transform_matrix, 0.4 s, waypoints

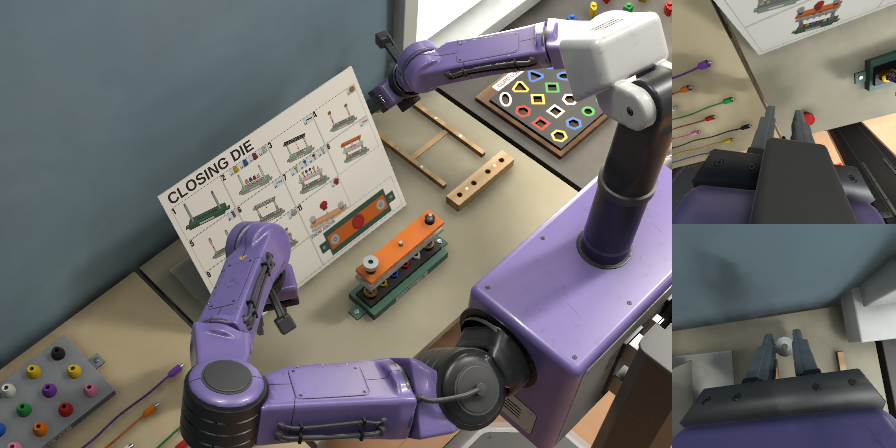R 691 -242 62, 54 1 -84, 3 -100 0, 26. L 429 263 131, 0 0 -100, -50 -87 0, 26. Base. Camera -234 704 1496, 43 -39 -81, -69 -72 -2
right matrix: 0.841 0.030 0.540 0.691 0.027 -1.000 0.014 -0.242 0.540 0.003 -0.841 0.062; gripper: 0.026
left matrix: 0.867 -0.498 -0.003 0.429 -0.498 -0.867 -0.002 0.263 -0.001 0.003 -1.000 0.131; gripper: 0.026
base: 0.000 0.000 0.000

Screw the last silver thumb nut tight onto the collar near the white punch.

right matrix: 0.843 0.027 0.537 0.571 0.023 -1.000 0.014 -0.228 0.537 0.000 -0.844 0.110; gripper: 0.000
left matrix: 0.868 -0.497 -0.002 0.429 -0.497 -0.868 0.003 0.263 -0.003 -0.001 -1.000 0.132
base: 0.000 0.000 0.001
